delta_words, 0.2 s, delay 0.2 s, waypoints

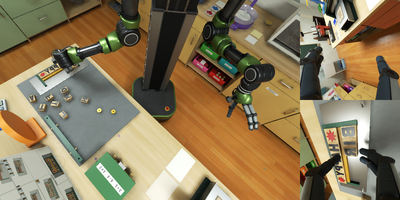R -458 806 571, -21 96 20, 68 29 -68, 46, tips 0 -31 145, 12 31 147, -12 31 147. L 494 618 193, 15 62 -77, -11 78 61, 126, tips 0 75 145, 12 -74 147, -12 -74 147. Base. Camera 869, 10 91 41, 99 -10 0

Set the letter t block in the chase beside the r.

R left 5 up 5 near 17 tipaway 0 close 9t500505500i500495500m500495500 L right 0 tipaway 1i500500500m500500500 B500500500
